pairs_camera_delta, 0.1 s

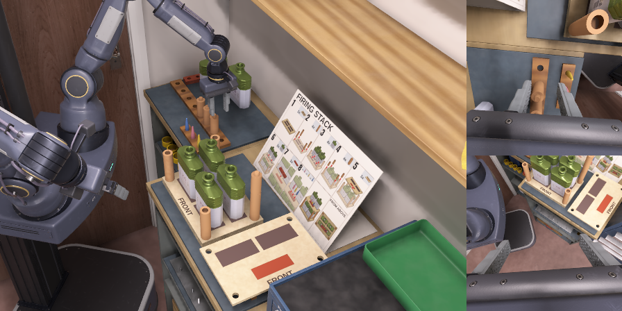R -285 65 1203, 20 28 94, 93 26 -27, 110. L -46 -151 1852, 1 76 65, -89 31 -35, 40. Base. Camera 1300, 1 -74 -67

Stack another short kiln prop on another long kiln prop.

R: position x=+0 y=+0 z=+0 rotation rx=+0.0 ry=+0.1 rz=+0.1 | L: position x=-14 y=-14 z=+46 rotation rx=+1.2 ry=-0.3 rz=+0.4 | base forward=+0 left=+0 turn_left=+0.0
